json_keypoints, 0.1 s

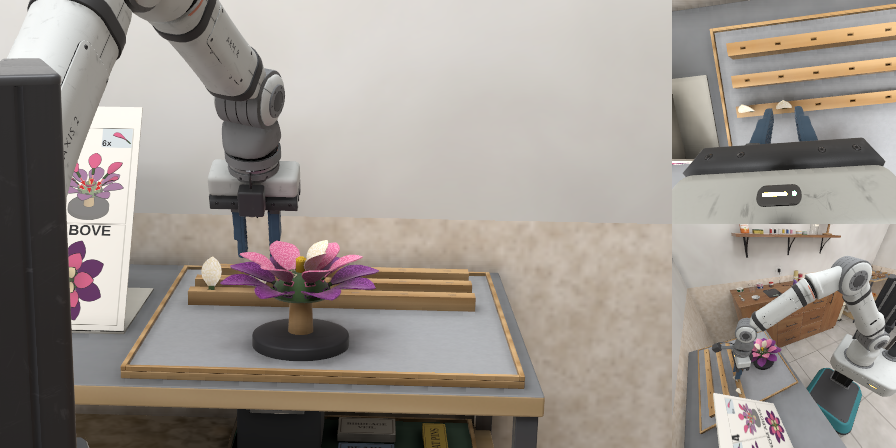R 609 -400 91, 33 -14 -93, -40 -92 0, 30. Camera -757 -1 464, 91 -34 -23, -34 -94 1
{"arm": {"points": [569.2, -382.3, 203.0, 618.9, -376.5, 91.1, 598.8, -422.6, 91.1]}}

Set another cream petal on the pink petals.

{"arm": {"points": [569.5, -381.7, 202.2, 619.5, -376.0, 90.4, 599.4, -422.2, 90.4]}}
